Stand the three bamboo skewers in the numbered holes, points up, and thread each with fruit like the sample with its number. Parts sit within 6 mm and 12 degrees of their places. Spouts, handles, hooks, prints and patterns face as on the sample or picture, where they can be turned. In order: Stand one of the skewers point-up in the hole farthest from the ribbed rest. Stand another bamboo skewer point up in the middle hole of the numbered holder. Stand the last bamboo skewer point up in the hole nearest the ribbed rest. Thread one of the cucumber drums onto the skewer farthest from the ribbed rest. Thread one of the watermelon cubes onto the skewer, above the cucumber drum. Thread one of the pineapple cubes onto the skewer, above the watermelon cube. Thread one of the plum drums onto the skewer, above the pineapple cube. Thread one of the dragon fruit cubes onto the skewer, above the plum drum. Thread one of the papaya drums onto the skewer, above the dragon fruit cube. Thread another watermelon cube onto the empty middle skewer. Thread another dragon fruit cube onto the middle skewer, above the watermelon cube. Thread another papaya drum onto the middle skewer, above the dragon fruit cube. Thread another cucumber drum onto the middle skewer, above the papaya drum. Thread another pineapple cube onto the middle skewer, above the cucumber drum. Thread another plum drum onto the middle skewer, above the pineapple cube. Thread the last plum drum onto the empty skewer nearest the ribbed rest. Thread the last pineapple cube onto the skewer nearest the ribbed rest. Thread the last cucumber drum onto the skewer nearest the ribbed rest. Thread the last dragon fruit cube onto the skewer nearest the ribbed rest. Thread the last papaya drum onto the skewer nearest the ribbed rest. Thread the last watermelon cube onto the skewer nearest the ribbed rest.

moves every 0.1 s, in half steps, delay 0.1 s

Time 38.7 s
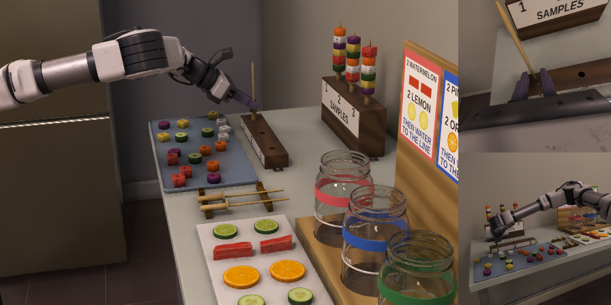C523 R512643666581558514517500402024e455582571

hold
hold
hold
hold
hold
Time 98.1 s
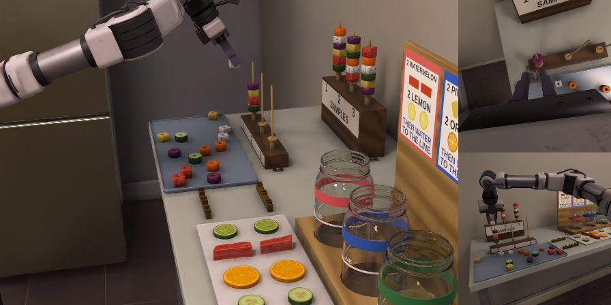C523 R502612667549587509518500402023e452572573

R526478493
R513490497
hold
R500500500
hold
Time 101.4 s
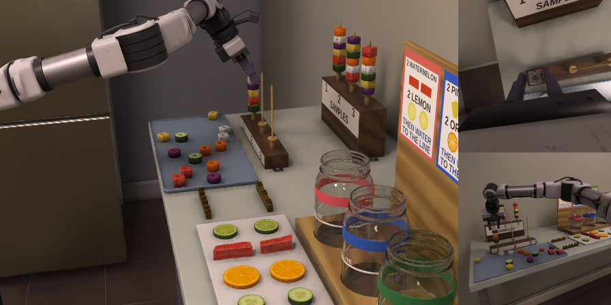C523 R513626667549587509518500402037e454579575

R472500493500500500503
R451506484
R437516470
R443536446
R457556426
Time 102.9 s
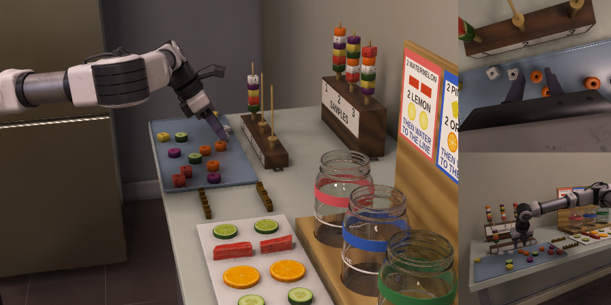C523 R491650634549587509518500402040e449586539

R500510500
R500522500
R500534500
R500536500500500500484
R500526500
hold
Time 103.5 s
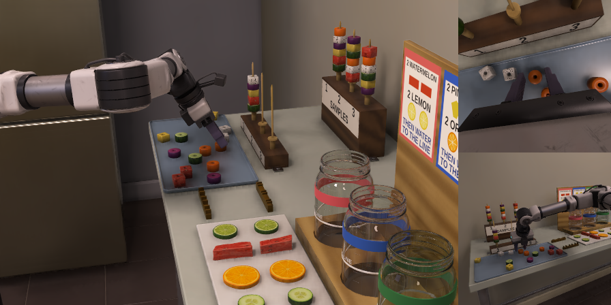C523 R491657634549587509518500402040e450590540

R499502502
hold
hold
hold
hold
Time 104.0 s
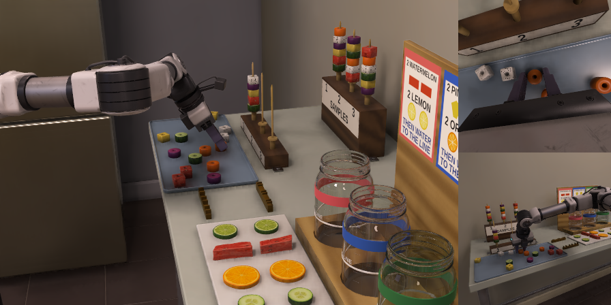C523 R491658634549587509518500402028e450590540

hold
R500488500
R502470501500500500497
R503442505
R507420513
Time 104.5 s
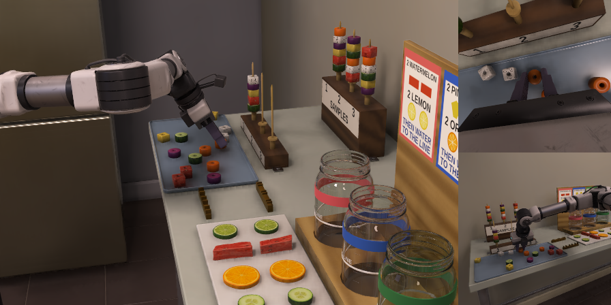C523 R491654634549587509518500402026e450587540

R515410533
R524408550
R531410561
R532412565
R534412566
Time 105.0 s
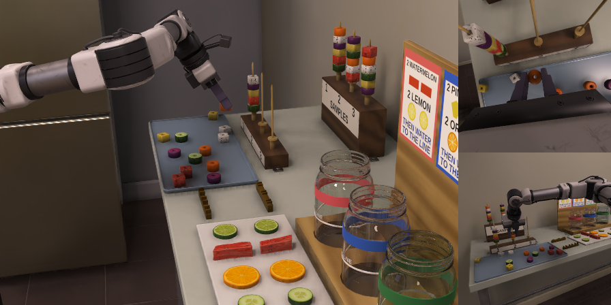C523 R496632644549587509518500402026e451578549

R532416565
R531424566
R531436561
R524456547
R516474531
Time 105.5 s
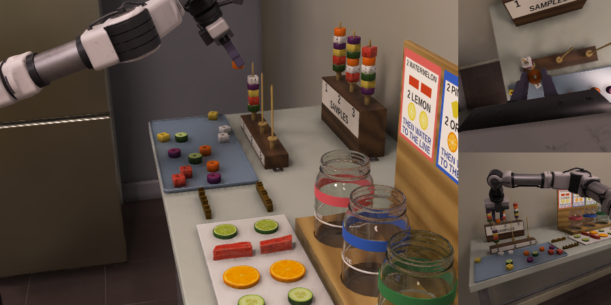C523 R505610662549587509518500402026e452570571

R509490515
hold
hold
hold
R513500503
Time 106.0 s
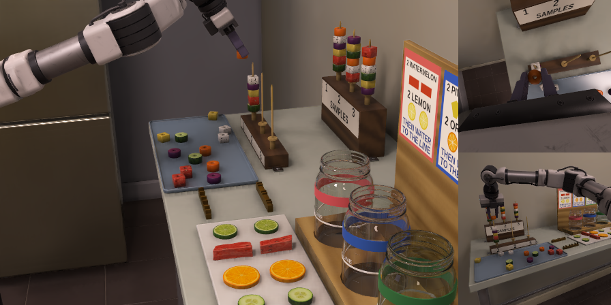C523 R506608665549587509518500402026e452570573

R527502504
R532508505
R527512504
R516514503
R504518501
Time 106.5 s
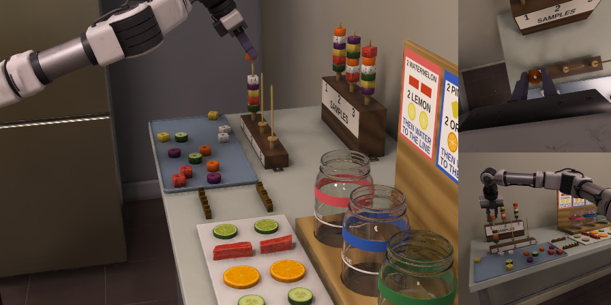C523 R512610666549587509518500402026e452572576

R500524500
R500526500
R500522500
R501518498
hold
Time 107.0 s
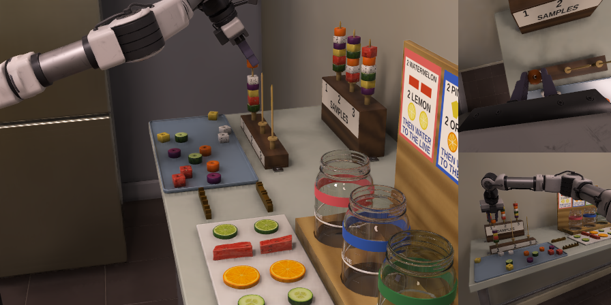C523 R512615666549587509519500402026e453574576

hold
hold
R500510500
R500516500
R500524500
R503526500
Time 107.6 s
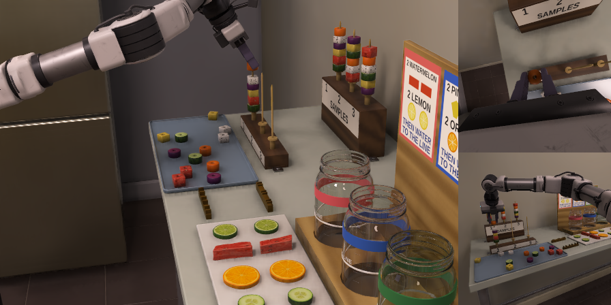C523 R512617666549586509519500402026e453575575

R501524498
R500520500
hold
hold
hold
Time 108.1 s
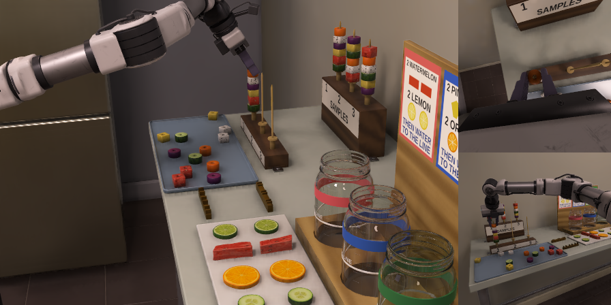C523 R512621667549586509518500402026e454577575

R501504498500502500515
R501502498
R501502498499500502500
hold
hold
hold
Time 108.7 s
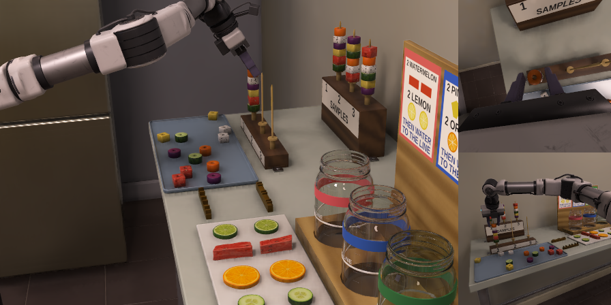C523 R513621666549587509518500402041e454577575

hold
hold
R487500497
R473500496500498500500
R459498490500490500500
R449500484500480500496
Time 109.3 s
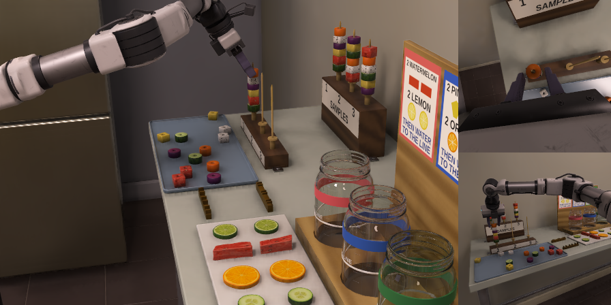C523 R507621665549587510521500402041e454576572

R450508470500470500500
R454516458500464500500
R463522447500462500500
R468526441500460500500
R472528439499460502500
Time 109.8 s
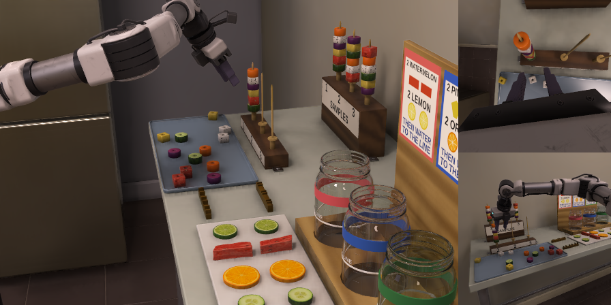C523 R497624655545586524547500412037e452577555

R472526439499462502500
R471526441499462502500
R472526439500462500500
R472526439500462500500
R472526439499462502500
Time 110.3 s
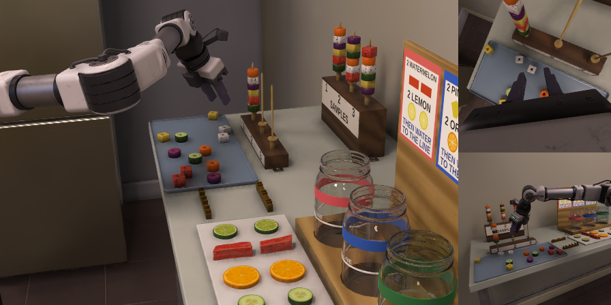C523 R490631639534586537575499434037e446585532

R472526439499460502500
R471528438500460500500
R471528438500462500500
R471526441499462502500
R472526439499460502500
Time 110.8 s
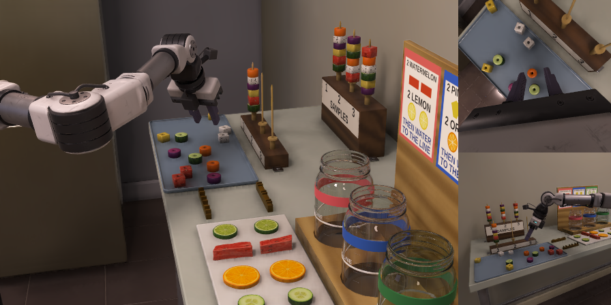C523 R481639621517586547594499467037e433598511

R472528439500460500500
R471528438500462500500
R469528436499462502500
R470530435499462502500
R471530438499462502500
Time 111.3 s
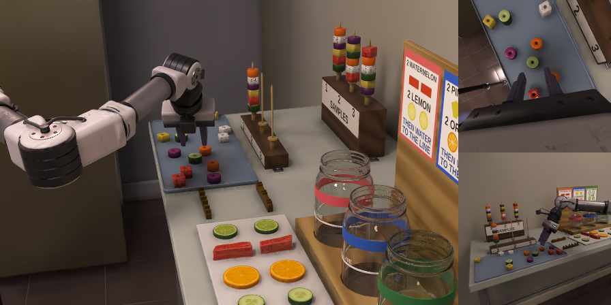C523 R475645606501586550600500498037e424606503

R478524451498468499500
R487518469498476499500
R493510487499486502500
R497504497
hold
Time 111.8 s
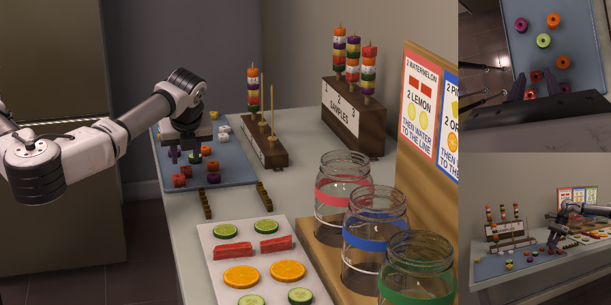C523 R470650597490586549598500520037e418611499

hold
R501510498
R501522498500502500500
R500532500
R500534500500502500484
R500526500
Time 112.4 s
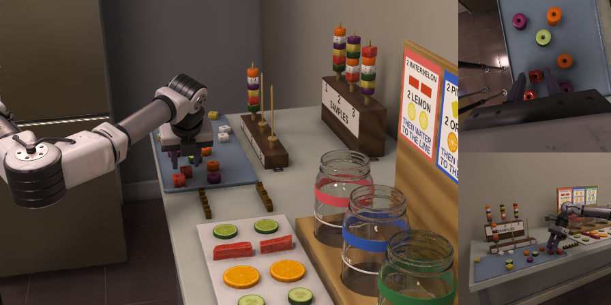C523 R470655597490587549598500519037e417614499

R500512500e497514500
hold
hold
hold
hold
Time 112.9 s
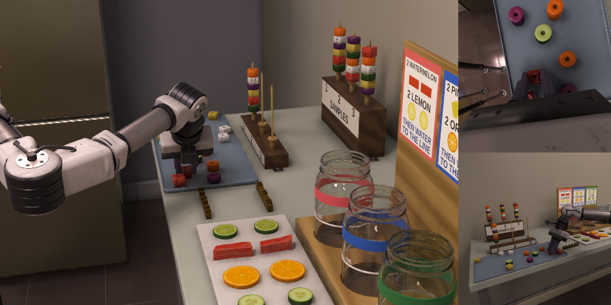C523 R470658597490587549598500519023e417616499

hold
R500488500
R500474500500502500500
R503458503500514500500
R505446507500526500500
R511444514501534498500
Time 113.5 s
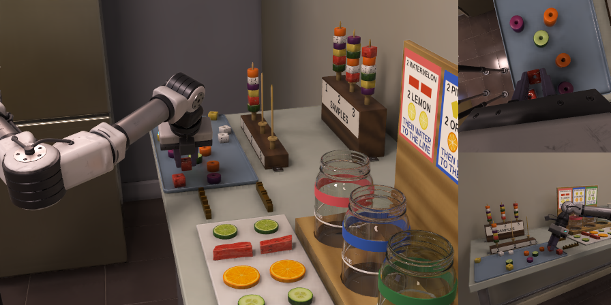C523 R471651597494587550599500512023e417613499

R518448519501536498500
R526454529500538500500
R534458535500538500500
R535462539500538500500
R538462539500538500500
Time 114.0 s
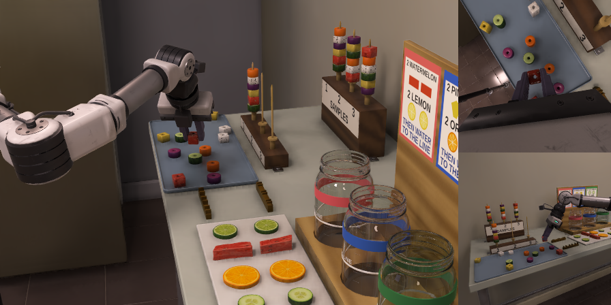C523 R477638604511587549598500479023e420602500

R538462539501538498500
R538462539501538498500
R535462539501538498500
R535462539500538500500
R537462537500538500500
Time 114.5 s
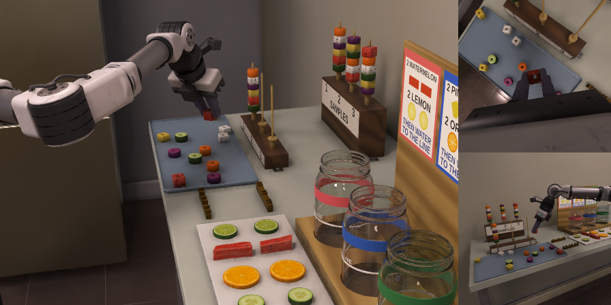C523 R488627616528587541583499444023e431587510

R538462539500538500500
R538462539501538498500
R535464539501538498500
R535464539500538500500
R537464540500538500500
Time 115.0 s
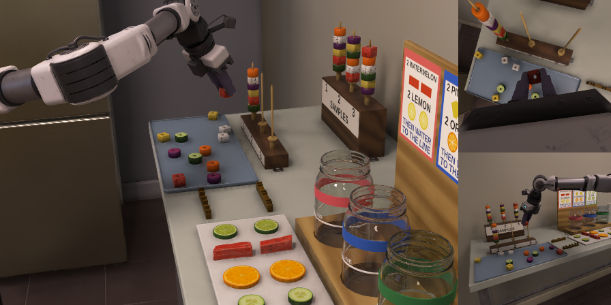C523 R497619625540587530561500421023e437577522

R538466539501538498500
R540468540501538498500e527474571
R540472540500538500500e533496573
R539476541500536500500e534506576
R532482534501530498500
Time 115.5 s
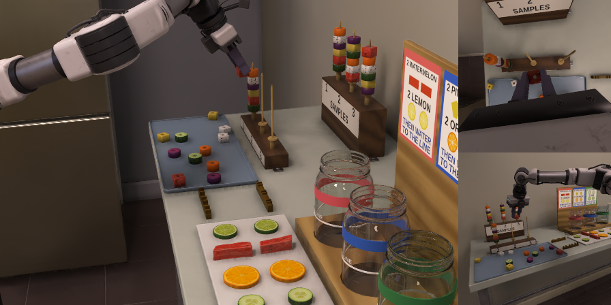C523 R508610637548587514528500404023e447570544

R522488523501520498500
R511492512500510500500
hold
hold
hold
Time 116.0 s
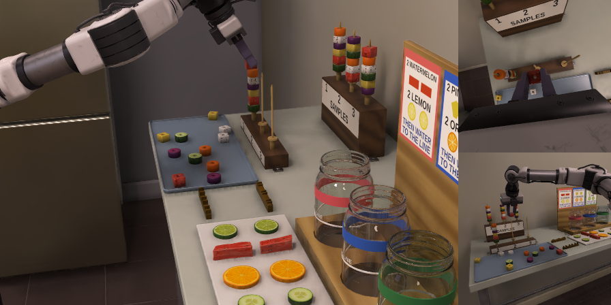C523 R511608640549587509518500402023e448569551

hold
hold
R513502503
R526504506
R531508507
R527510504
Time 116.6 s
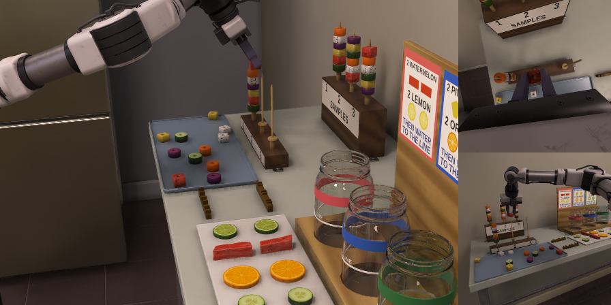C523 R515609641549587509518500402023e449570553

R516514503
R507518501
R500524500
R500526500
R500520500
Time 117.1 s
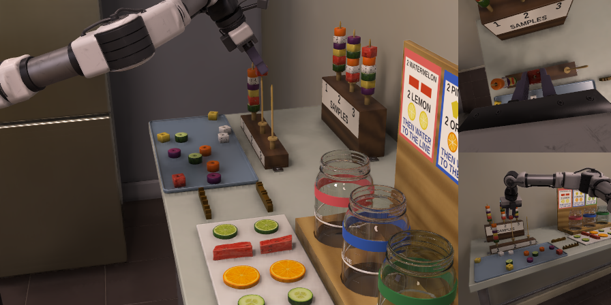C523 R517614641549586509518500402023e450572553

R501516498
hold
hold
hold
R500518500
R500534500
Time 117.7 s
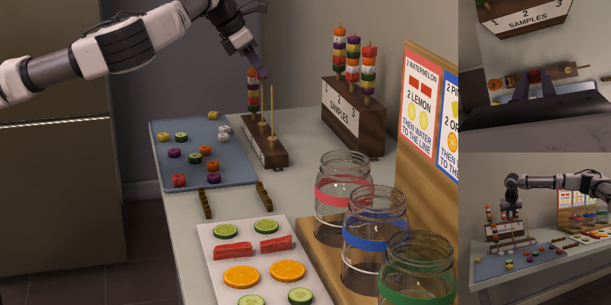C523 R517615641549586509518500402023e450573553

R500560500
R500582500
R502596501
R500598500
R500584500
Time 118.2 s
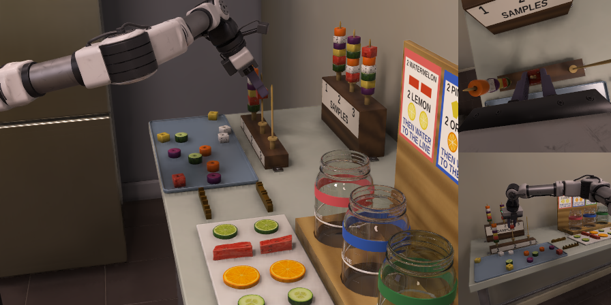C523 R517629641550586509518500402023e452579552

R500566500
R500548500
R500534500
R500520500
hold
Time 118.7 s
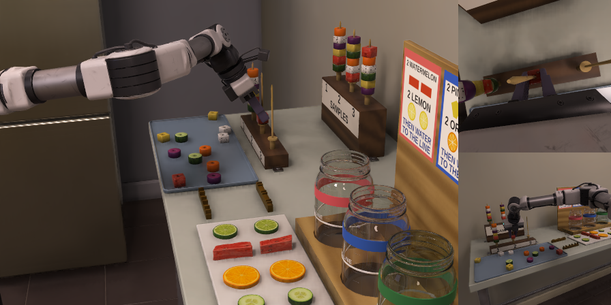C523 R517644641550586509518500402023e453586552

hold
R500506500500500500515
R500504500
R500502500
hold
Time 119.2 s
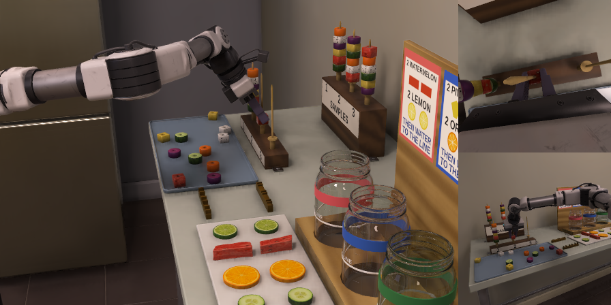C523 R517644641550586509518500402034e453586552

hold
hold
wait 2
R491500498
R480500496
R460498496
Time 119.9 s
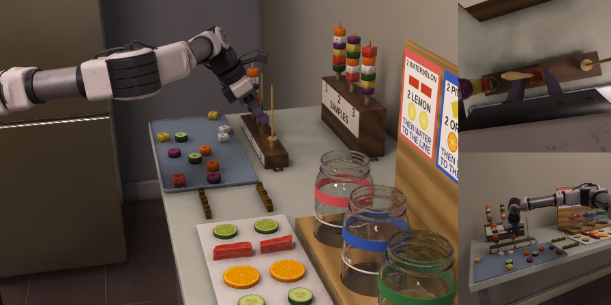C523 R515644641550586509518500402038e453586551

R444500496500500500497
R431508509
R426516525499498502500
R432524533
R445526533
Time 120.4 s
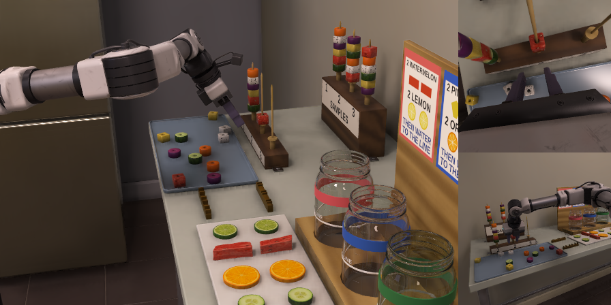C523 R500646643550586509519500402035e452585549

R463522524
R479514514
R491508505
hold
R500500500
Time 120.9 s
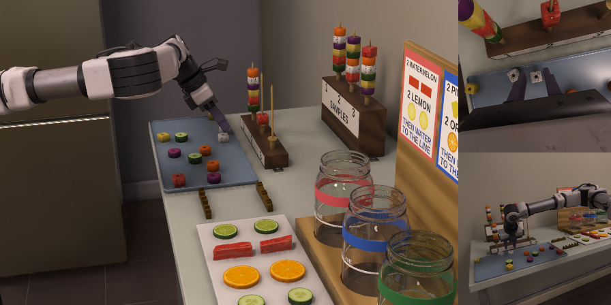C523 R492650648549586509519499402035e454586553

hold
R500500500
R500510500
R500522500500498500500
R500534500
R500538500500500500483
R500526500
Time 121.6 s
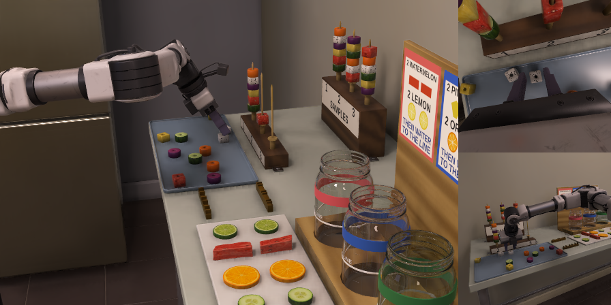C523 R492655648549587510520500402035e454590553

R500510500
hold
hold
hold
hold
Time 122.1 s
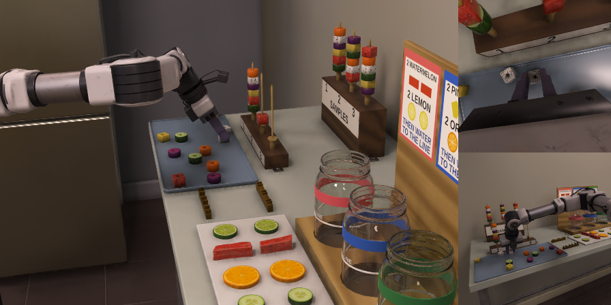C523 R492658648549587509520499402023e454590553

hold
R500502500502500501494
hold
R500502500500500500500
hold
R500500500
R500490500
